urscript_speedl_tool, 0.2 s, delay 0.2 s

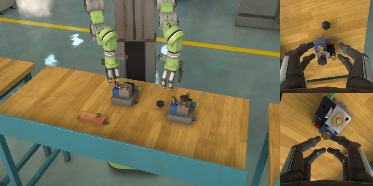R -161 863 1362, 1 100 0, 31 0 -95, 26, tips 17 -21 146, 18 20 146, -18 9 143, -18 -8 142. L 145 816 1249, 0 100 0, 54 0 84, 64, tips 19 40 147, 18 -40 147, -18 -40 147, -18 40 147. Base. Camera 991, -1 57 82, 100 2 0

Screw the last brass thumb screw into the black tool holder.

speedl(in_tool([-0.092, 0.088, 0.004, 0.02, 0.01, -1.49]), a=5) # right
rq_move(135) # right
set_thumb([0.003, -0.008, 0.002]) # right
set_index([0.000, 0.006, 0.001]) # right
set_middle([0.000, 0.020, -0.002]) # right
set_ring([0.000, -0.021, 0.001]) # right
speedl(in_tool([0.000, 0.000, 0.000, 0.00, 0.00, 0.00]), a=5) # left
rq_move(125) # left
set_thumb([0.000, 0.000, 0.000]) # left
set_index([0.000, 0.000, 0.000]) # left
set_middle([0.000, 0.000, 0.000]) # left
set_ring([0.000, 0.000, 0.000]) # left
set_base([0.000, 0.000, 0.00])
